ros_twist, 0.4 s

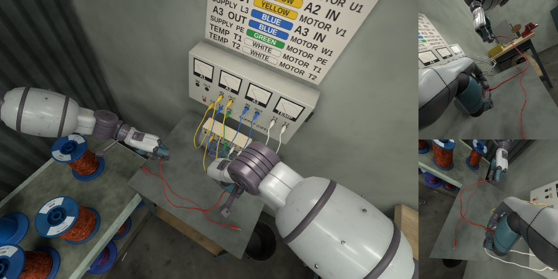R 570 -111 262, 8 -37 -92, 29 90 -34, 0, tips 24 45 133, 27 70 135, 9 55 80. L 592 172 133, 16 -49 -86, -27 81 -51, 0, tips 24 -44 133, 27 -70 135, 9 -56 79. Base. Camera 336 -116 879, 49 20 -85, 49 -87 8

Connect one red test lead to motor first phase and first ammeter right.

right_twist: {linear: {x: 0.108, y: 0.186, z: 0.086}, angular: {x: -0.07, y: 0.03, z: 0.25}}
right_gripper: {position: 0.000}
right_thumb: {thumb_x: 0.000, thumb_y: 0.000, thumb_z: 0.000}
right_index: {index_x: 0.000, index_y: 0.000, index_z: 0.000}
right_middle: {middle_x: 0.000, middle_y: 0.000, middle_z: 0.000}
left_twist: {linear: {x: 0.085, y: -0.013, z: 0.005}, angular: {x: -0.06, y: -0.10, z: -0.25}}
left_gripper: {position: 0.000}
left_thumb: {thumb_x: 0.000, thumb_y: 0.000, thumb_z: 0.000}
left_index: {index_x: 0.000, index_y: 0.000, index_z: 0.000}
left_middle: {middle_x: 0.000, middle_y: 0.000, middle_z: 0.000}
cmd_vel: {linear: {x: 0.000, y: 0.000}, angular: {z: 0.000}}
